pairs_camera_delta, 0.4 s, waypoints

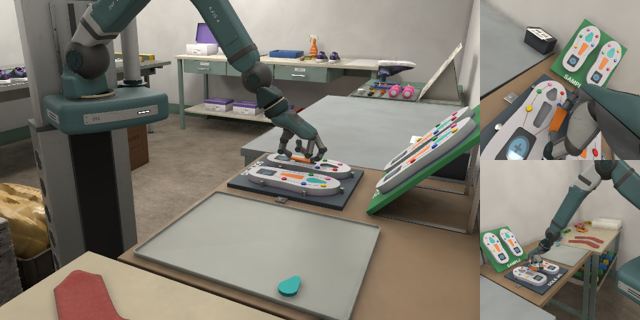R 154 1 1010, 4 87 49, 87 21 -45, 32, tips 16 15 109, 16 79 109, 6 45 64. Camera 388, 0 -94 -34

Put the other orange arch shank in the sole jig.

position x=+16 y=-2 z=+26 rotation rx=+0.0 ry=-2.6 rz=-1.2 grip=-15 thumb thumb_x=+0 thumb_y=+10 thumb_z=-2 index index_x=+1 index_y=-9 index_z=-2 middle middle_x=+0 middle_y=+0 middle_z=+0
